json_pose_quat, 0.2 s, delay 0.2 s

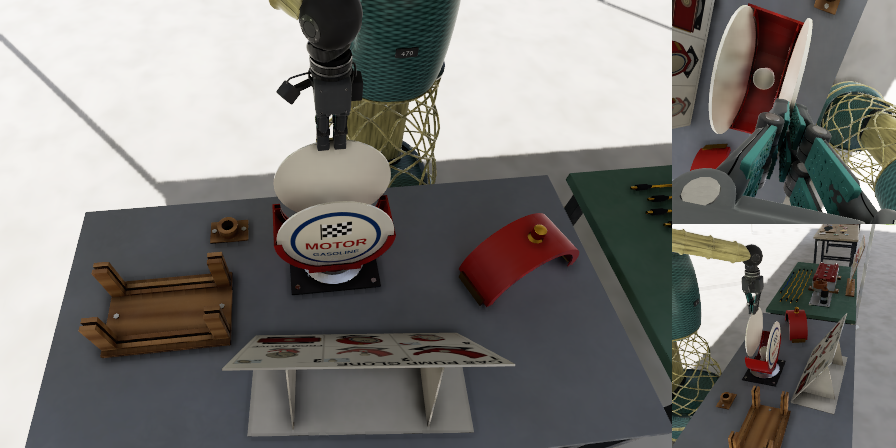R 629 -260 340, -1 0 -100, -100 4 1, 4. Camera 1211 -341 913, -57 9 -82, 14 99 1
{"arm": {"position": [0.629, -0.260, 0.340], "rotation": [0.002, 0.694, -0.720, -0.005], "gripper": 0.004}}

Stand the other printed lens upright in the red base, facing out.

{"arm": {"position": [0.629, -0.262, 0.328], "rotation": [-0.002, 0.694, -0.720, -0.004], "gripper": 0.000}}
